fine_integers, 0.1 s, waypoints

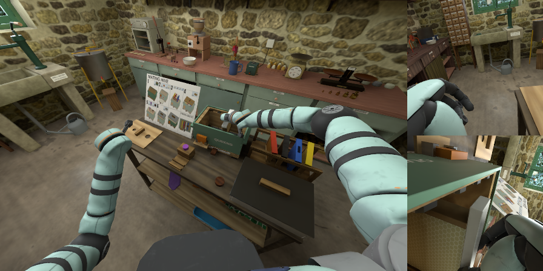R 680 -216 1080, 70 -42 -58, 48 88 -6, 12, tips 12 23 104, 13 57 105, 5 38 53. L 497 301 1135, 57 -5 -82, -19 -98 -7, 23, tips 14 -14 91, 14 -64 91, 5 -36 62. Base. Head -6 45. Camera 77 -9 1566, 70 -8 -71, -11 -99 0
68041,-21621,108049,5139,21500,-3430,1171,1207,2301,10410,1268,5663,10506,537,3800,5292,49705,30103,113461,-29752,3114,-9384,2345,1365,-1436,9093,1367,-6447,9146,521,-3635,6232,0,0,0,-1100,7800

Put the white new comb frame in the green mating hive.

68001,-21558,106829,5129,21485,-3418,0,1425,4800,9425,1700,3092,9455,537,3805,5287,49702,30147,113443,-29724,3112,-9481,2454,1369,-1429,9095,1292,-6545,9213,523,-3637,6243,-4,2,2,-1100,7715
